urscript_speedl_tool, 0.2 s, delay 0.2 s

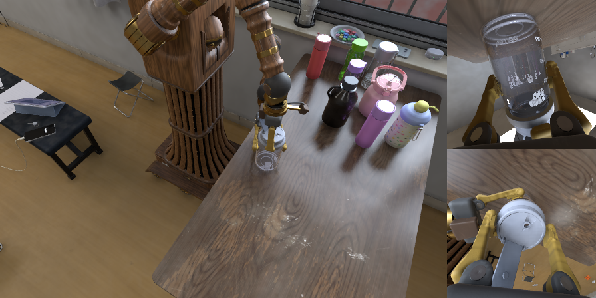R 158 711 581, 8 100 -2, -27 0 -96, 86. L 156 782 588, -1 34 -94, 100 0 -1, 86. Camera 862, 0 80 60, 100 0 0

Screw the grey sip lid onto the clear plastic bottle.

speedl(in_tool([0.000, 0.000, 0.000, -0.01, -0.01, -0.01]), a=5) # right
rq_move(0) # right
speedl(in_tool([0.000, 0.000, 0.000, 0.00, 0.00, 0.00]), a=5) # left
rq_move(60) # left
